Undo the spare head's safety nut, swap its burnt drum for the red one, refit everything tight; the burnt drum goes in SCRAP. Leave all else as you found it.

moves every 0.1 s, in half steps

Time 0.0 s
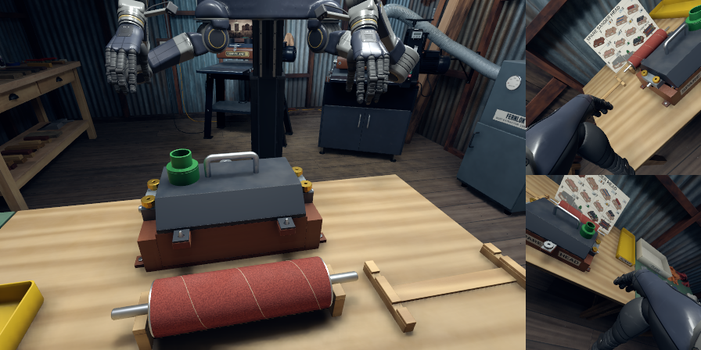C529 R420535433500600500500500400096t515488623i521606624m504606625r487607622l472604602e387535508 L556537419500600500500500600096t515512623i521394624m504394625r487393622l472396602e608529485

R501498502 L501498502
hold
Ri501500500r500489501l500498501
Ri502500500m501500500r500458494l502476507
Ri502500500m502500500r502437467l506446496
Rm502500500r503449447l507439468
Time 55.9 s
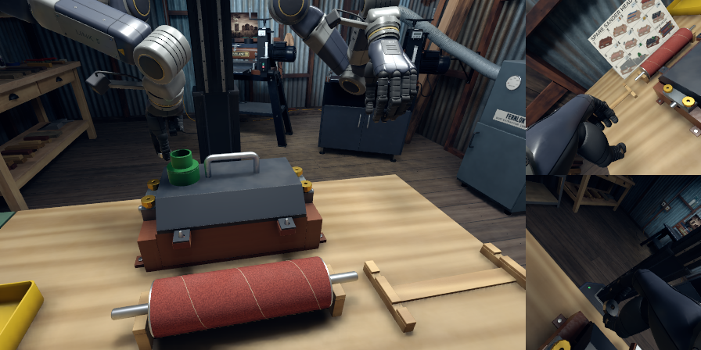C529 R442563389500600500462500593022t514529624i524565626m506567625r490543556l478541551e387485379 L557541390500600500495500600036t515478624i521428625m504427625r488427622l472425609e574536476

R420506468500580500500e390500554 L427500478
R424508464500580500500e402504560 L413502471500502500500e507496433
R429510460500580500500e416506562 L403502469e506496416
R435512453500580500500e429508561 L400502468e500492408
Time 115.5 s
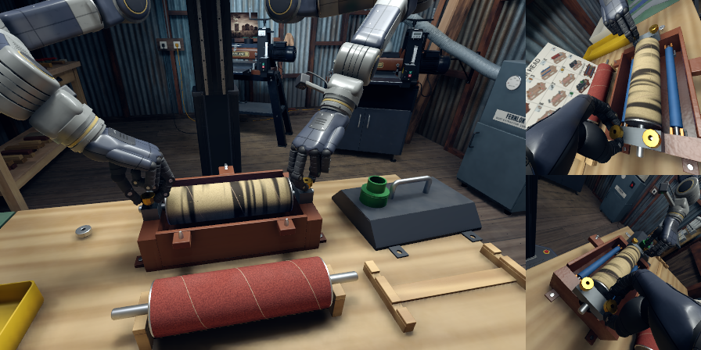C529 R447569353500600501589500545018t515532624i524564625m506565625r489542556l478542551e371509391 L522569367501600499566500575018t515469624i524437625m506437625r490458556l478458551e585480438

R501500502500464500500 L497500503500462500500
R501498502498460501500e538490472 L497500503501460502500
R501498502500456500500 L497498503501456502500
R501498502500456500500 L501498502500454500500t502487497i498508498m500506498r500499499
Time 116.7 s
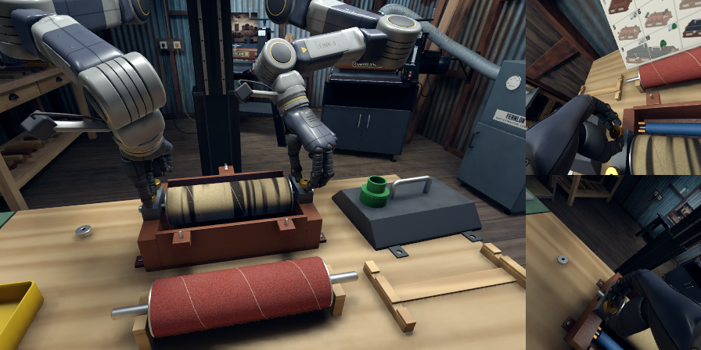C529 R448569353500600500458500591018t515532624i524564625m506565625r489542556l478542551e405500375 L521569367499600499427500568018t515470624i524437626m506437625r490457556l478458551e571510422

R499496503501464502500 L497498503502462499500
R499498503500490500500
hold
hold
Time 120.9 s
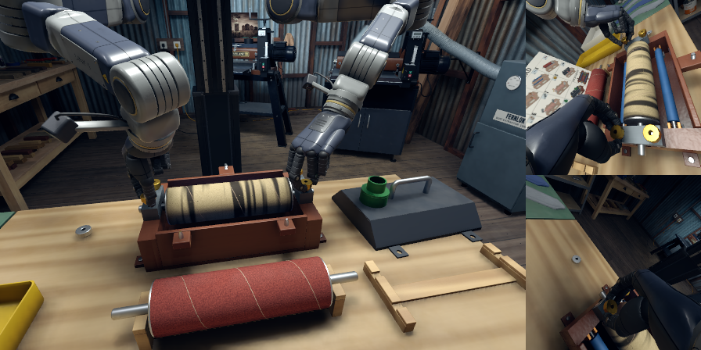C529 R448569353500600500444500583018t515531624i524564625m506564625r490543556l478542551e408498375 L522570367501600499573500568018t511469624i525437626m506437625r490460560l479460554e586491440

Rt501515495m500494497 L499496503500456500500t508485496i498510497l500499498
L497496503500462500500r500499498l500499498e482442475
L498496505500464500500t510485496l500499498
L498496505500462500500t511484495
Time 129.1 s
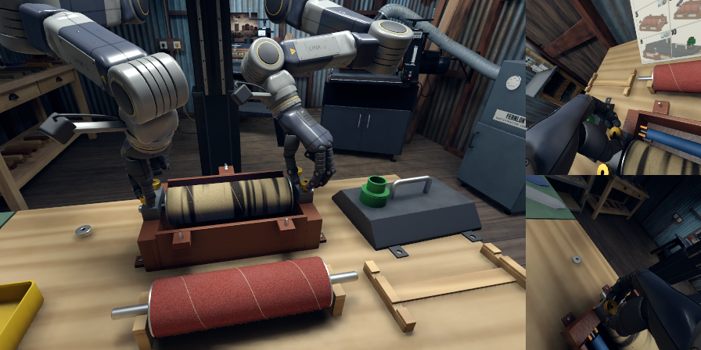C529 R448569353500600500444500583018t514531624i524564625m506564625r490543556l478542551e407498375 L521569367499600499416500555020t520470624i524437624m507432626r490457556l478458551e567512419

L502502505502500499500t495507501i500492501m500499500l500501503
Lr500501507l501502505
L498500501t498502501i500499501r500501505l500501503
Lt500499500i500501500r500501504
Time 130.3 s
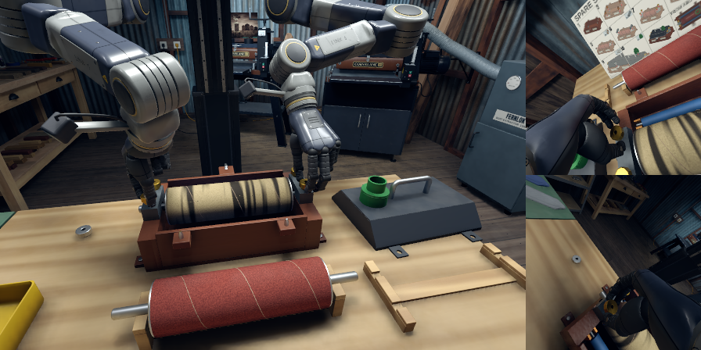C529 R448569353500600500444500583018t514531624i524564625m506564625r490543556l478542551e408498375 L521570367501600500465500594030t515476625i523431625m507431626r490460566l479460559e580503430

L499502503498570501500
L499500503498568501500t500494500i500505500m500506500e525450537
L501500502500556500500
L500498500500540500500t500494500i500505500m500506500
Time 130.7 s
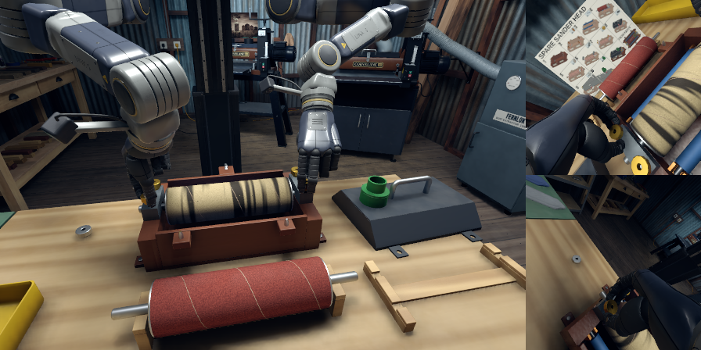C529 R448569353500600500444500583018t514531624i524564625m506564625r490543556l478542551e408499375 L522570367501600500514500599022t515472625i524434626m507435626r490460566l479461559e585493438

L498500501500522500500t500498500i500500499m500501500
Lt500494498i500503499m500503498
Lt500487496i499506498m500506497r500500497l501499498
L498498501498498501500t501483494i499508498m499508496
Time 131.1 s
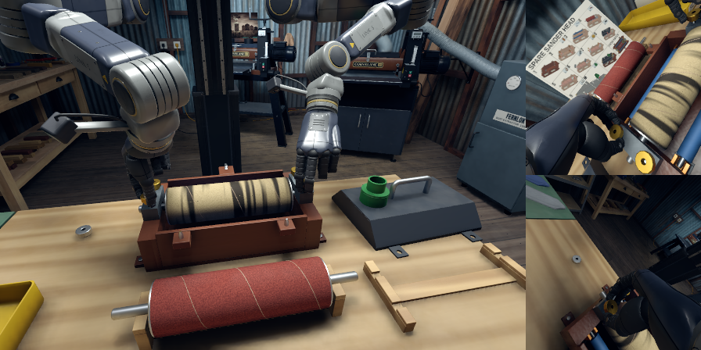C529 R448569353500600500444500583018t514531624i524564625m506564625r490543556l478542551e408498375 L522570367501600500523500597019t516470624i524435625m507437625r490460565l479461559e586490438

L498496501498494501500t501486496m499507498r500500497l501500497
L498494501500492500500t501486495r500500497l500500498
L498494501500492500500t501484495m500508497l500500498
L498494501500486500500i499508498r500500497l500500498e498508495
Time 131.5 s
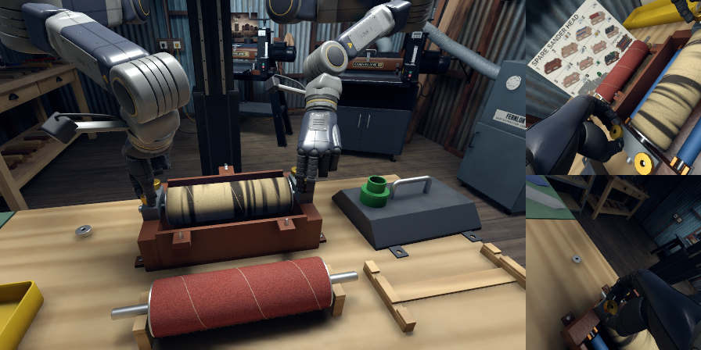C529 R448569353500600500444500583018t514531624i524564625m506564625r490543556l478542551e408498375 L522570367501600500519500598018t515470624i524436625m506437626r490460561l479460556e586492439

L498492501500470500500i499507498r500500497l501499498
L496494502500454500500l500499498e488534479
L497498503500442500500r500499497l500499498
L496498502500436500500
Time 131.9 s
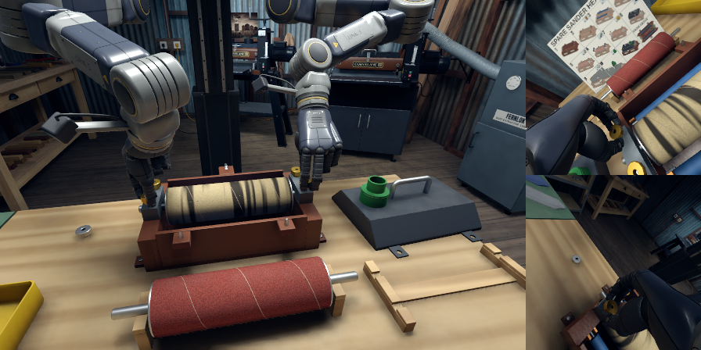C529 R448569353500600500444500583018t514531624i524564625m506564625r490543556l478542551e408498375 L522569367500600500487500599018t515470624i524436625m506437625r490460558l479459553e583499435

L496498502500432500500l500499498e462542449
L498500501500430500500
L496500502500432500500r499499499
L497500503502434499500e452534452
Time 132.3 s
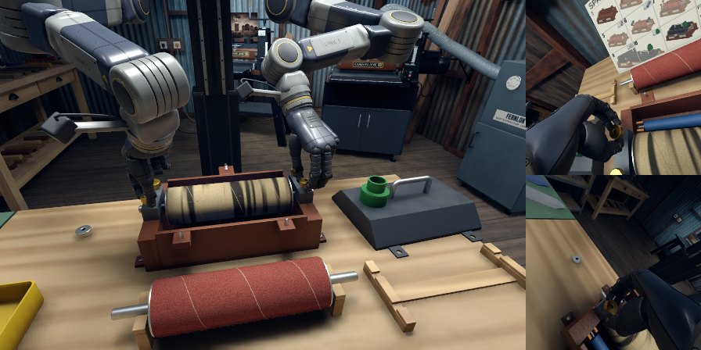C529 R448569353500600500444500583018t514531624i524564625m506564625r490543556l478542551e408498375 L521569367500600499439500579018t515470624i524436625m506437625r490459557l478458551e574509425

L499498503502442499500
L499498503500456500500r500498499
L499500503500476500500
hold
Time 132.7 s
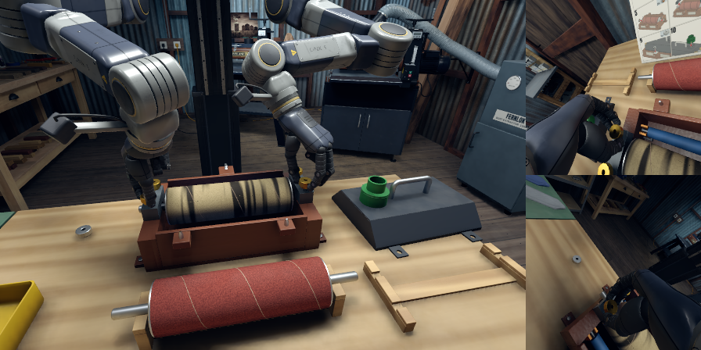C529 R448569353500600500444500583018t514531624i524564625m506564625r490543556l478542551e408498375 L521569367500600500416500555018t515470624i524436625m506437625r490457556l478458551e567513419

hold
R499486503t503515495i498490497m501494498 L501484502e502486495
R499474503 L499472503
R499470503 L499470503
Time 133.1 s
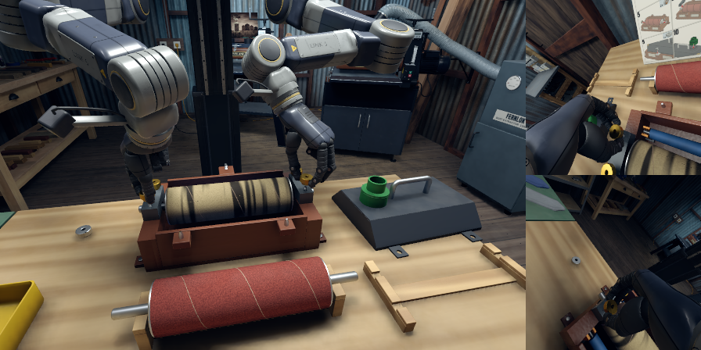C529 R448566353500600500443500583018t515531624i524564625m507564625r490543556l478542551e407497375 L521566367500600500416500555018t515470624i524436625m506437625r490457556l478458551e568511418

R499472503e503478497 L499472503
R499482503e504482498 L499482503
Re503494501
hold
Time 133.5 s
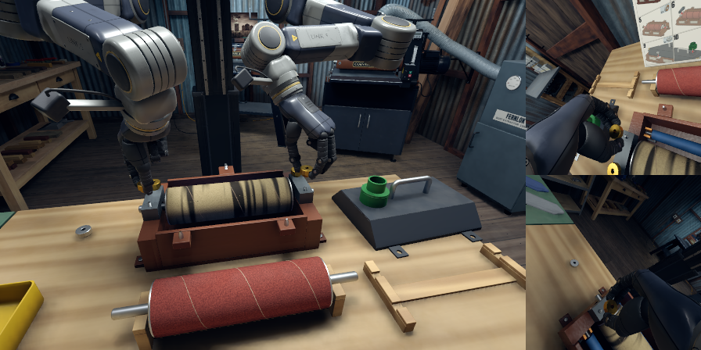C529 R448562353500600500444500583018t515531624i524564625m507564625r490543556l478542551e407494375 L521563367500600500416500555018t515470624i524436625m506437625r490457556l478458551e568510418

hold
hold
Le494530507
L498498501e488560517
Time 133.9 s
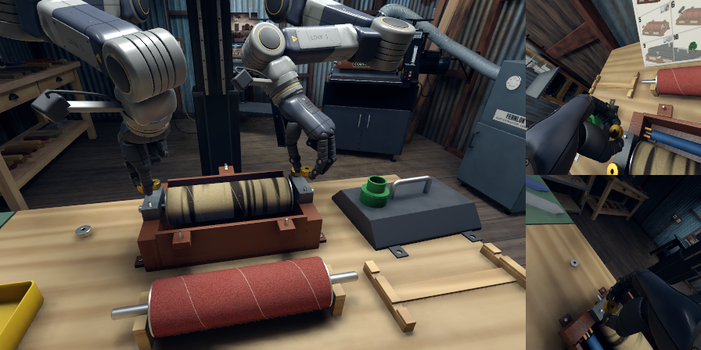C529 R448563353500600500444500583018t515531624i524564625m507564625r490543556l478542551e407494375 L521563367500600500416500555018t515470624i524436625m506437625r490457556l478458551e567512419

Le480568520
L501498502e478566523
Le475564522
Le470560522
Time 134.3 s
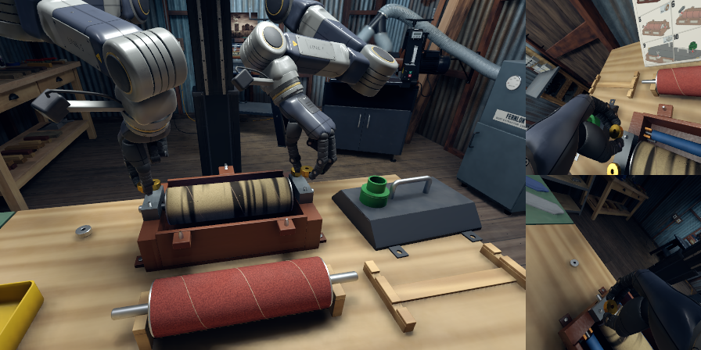C529 R448563353500600500444500583018t515531624i524564625m507564625r490543556l478542551e407494375 L521563367500600500416499555018t515470624i524436625m506437625r490457556l478458551e563527424

R497498503 L500500504e470552522
R486500513500508500500e485490500 L507500515499508498500e498526525
R471502524500518500500e464484503 L515502528499518498500e527504536
R452502539500538500500e429492512 L528502547500536500500e555498569
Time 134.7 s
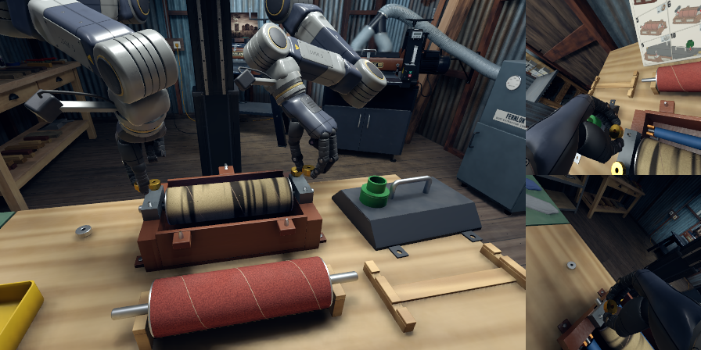C529 R445563355500600500449500586018t515531624i524564625m507564625r490543556l478542551e402492375 L523563370500600500420500560018t515470624i524436625m506437625r490457556l478458551e562534430

R432504555500556500500e395504525 L539504566500552500500e576490606
R425508562499568498500e377510542 L542506573500562500500e589468633
R425506562499574498500e374512557 L543504575500570500500e582446654
R428508559500578500500e379514572 L543506575500574500500e566428670
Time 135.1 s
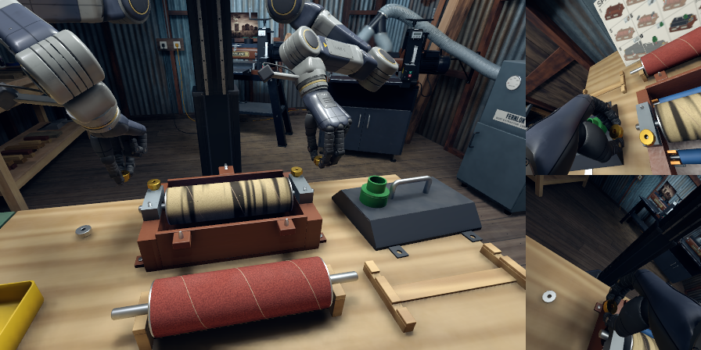C529 R429565367500600499496501600018t515531624i524564625m507564625r490543556l478542551e376493384 L532565384500600500456500590018t515470624i524436625m506437625r490457556l478458551e580527458

R431512555502582499500e385516589 L542508573500578500500e546404670
R435518551502584499500e394530605 L539512568501580502500e529376643
R442526546500584500500e409534614 L534516561501580502500e520352594
R458528532500570500500e437526594 L529516544500564500500t503484495i498508498m500507497e516358536
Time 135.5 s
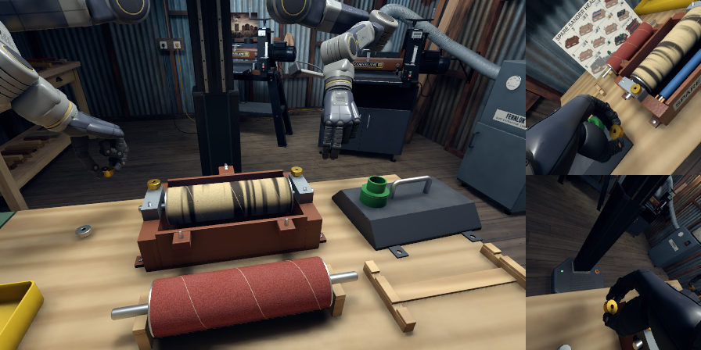C529 R416569379500600499556501583018t515531624i524564625m507564625r490543556l478542551e352499406 L539568400500600501515499599018t515470624i524436625m506437625r490457556l478458551e587501489

R474524520502548499500e463516565 L524514524498544501500e511388495
R483522512502536499500e479512545 L517514514498536501500
R487522510500534500500 L515514513500534500500
R484522514498534501500 L515512518500532500500e500454476
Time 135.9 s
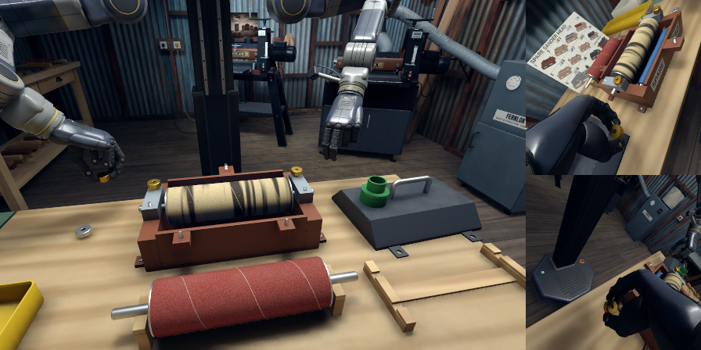C529 R411574382500600500580500560018t515531624i524564625m507564625r490543556l478542551e346502419 L543571404500600500544500590018t517470624i523436625m506438625r490457556l478458551e589479484

R485530516498538501500 L513518518499536498500e497534523
R487540515500544500500 L509526520500544500500e495592546
R488546512500546500500 L510528522500548500500t500484495e490594537
R491552509500544500500 L511538519498554501500e493576508
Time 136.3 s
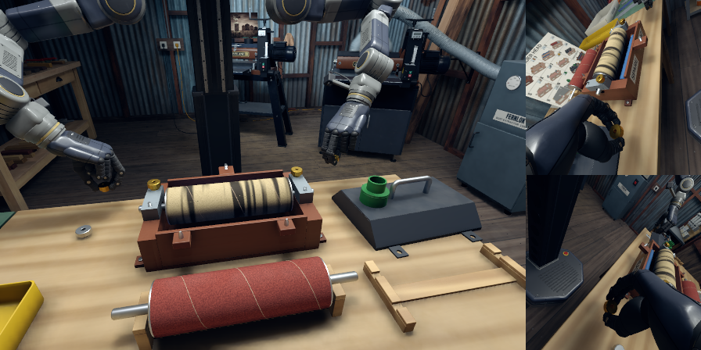C529 R408583384500600500595500532018t515531624i524564625m507564625r490543556l478542551e343507431 L546576408500600500569500572018t517470624i523436625m506438625r490457556l478458551e588492491

R494560505500542500500 L509560516500564500500e499570474
R497556503500532500500 L505572511500566500500e502566455
R499542503500516500500 L503566507500552500500e501550453
R499524503498506501500t501509498i499495499m500497499 L502552504500534500500e501532462
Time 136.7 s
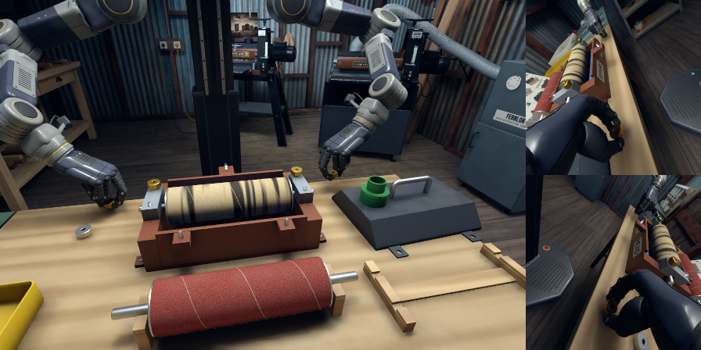C529 R407595385500600501600500509018t515531624i524564625m507564625r490543556l478542551e343513438 L547590411499600500593501536018t516469624i523436625m506437625r490457556l478458551e588506484

R499510503t500501500i500499500m500499500 L500536504499516498500
Rt500499500i500501500m500501500 L500522504499506498500t500491498i499505499m500504499
Rt500498500i500503500m500503500 Lt500499500i500501500m500501500
Rt500497500i500504500m500504500 L500500500t500501500i500499500m500499500
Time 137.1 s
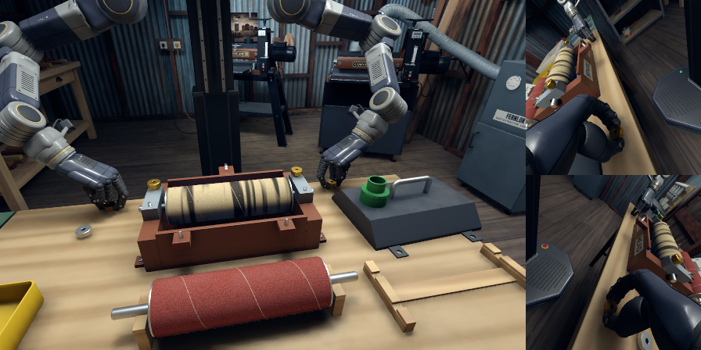C529 R407596385500600500600500508022t515529624i524566625m507566625r490543556l478542551e344514438 L547596411500600500596500528019t516470624i523435626m506437626r490457556l478458551e587509481

Rt500496500i500504500m500504500 Lt500502500i500497500m500497500
Rt500496500i500502500r500499502l500499501 Lt500503500i500496500m500496500
Rr501497504l501497503 Lt500504500i500496500m500496500
Li500498500m500496500r500501502l500501501
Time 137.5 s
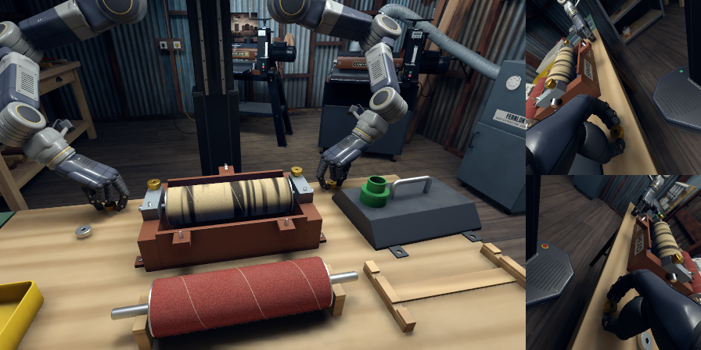C529 R407596385500600500600500508030t514525624i524569625m507570625r490542558l478541552e344514438 L548596411500600500596500528027t516474624i524431626m506433626r490457556l478458551e587509481

Rr500498503l501499505 Lr500502504l501502503
Ll501502505
Rr499501504l501499503 Lt499501500r500501506l500501503
Ri500501500r500501504l500500502
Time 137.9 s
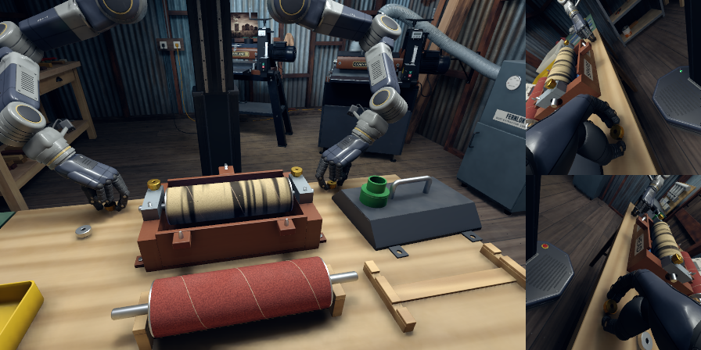C529 R407596385500600500600500508030t514524624i524569625m507570625r490540561l479539557e344514438 L548596411500600500596500528030t516476624i524431626m506430626r490459560l478460555e587509481

Rl500500502 Lr500500504l500500502
Rr500500502 Lr500500502
Rr500500502l500500502 Lr500500502
Ll501500502
R500492500 L499492503r500500501
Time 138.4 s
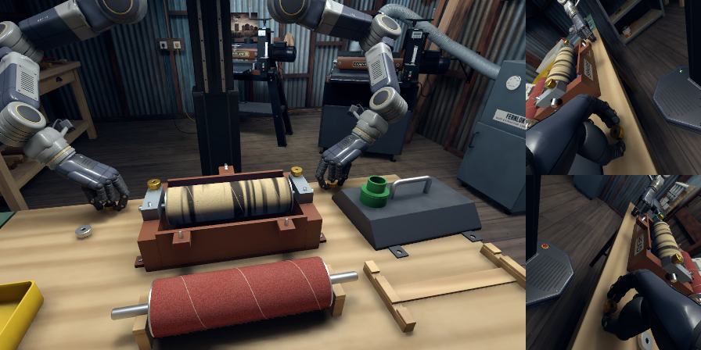C529 R407596385500600500600500508030t514524624i524570625m507570625r490541566l478539560e344514438 L548596411500600500596500528031t515476624i524431626m506430626r490459565l479461558e587509481

R500476500l501500500 L499476503500502500500r500501501
R501454502499510498500t501502500m499499500 L499454503500512500500t500499500i500501500m500501500l500500501
R501432502499530498500t501508499i499497500m499496499r500500499l501500499 L499432503500534500500
R503418501500550500500t501503500i500499500m500498500r500499500e481448546 L497416499500554500500e516452453
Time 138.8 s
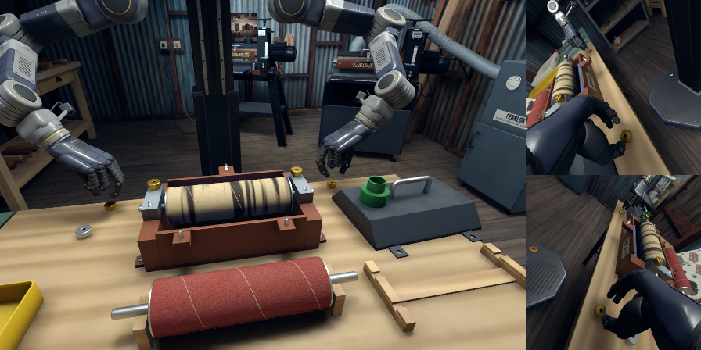C529 R408584385500600500600500492025t515529624i523569625m506568625r490541566l479539559e342510442 L548584411500600500599500511029t515475624i524431626m506431626r490460566l479461559e589504480

R508414499500566500500t500498500i500499500l500500501e482434548 L493414494500568500500t500499500e516448429
R513424494500570500500m500501500r500500501l500500501e485422531 L489426490500572500500e510458421
R516444493500562500500e489412500 L485446487500562500500e503472424
R519458494499552498500t500499500e494420483 L484460485500552500500e498482433
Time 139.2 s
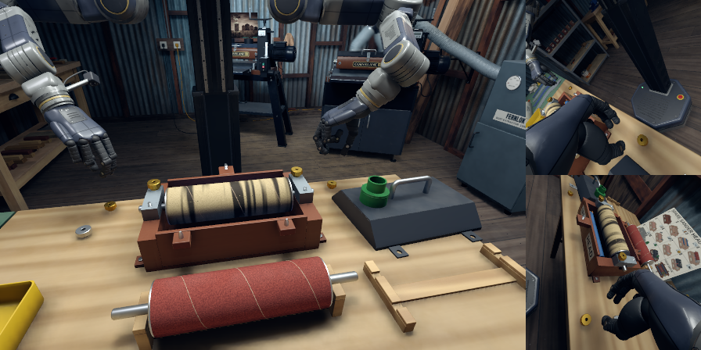C529 R410570383499600500585501447028t515525624i524569625m506568625r490540566l479539560e338492448 L545569408500600499593500462029t515475624i524432626m506431626r490460566l479461559e591495465

R524466494501548497500e499450483 L483466486503550501500e495486434
R526470495501546497500e500500491 L483472486502548499500e490482430
R527476492499546498500 L479478483500546500500
R526478488500546500500 L478478481500544500500
